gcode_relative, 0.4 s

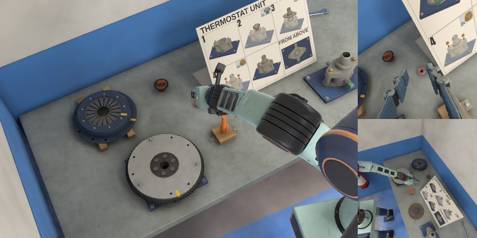R 544 303 129, 68 5 -73, -4 -99 -11, 43. Base. Camera -317 478 1254, 57 -6 -82, -19 -98 -6

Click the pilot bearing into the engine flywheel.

G91 G1 X23.7 Y10.7 Z-26.6 A-4.4 B3.4 C-11.1 S43.1
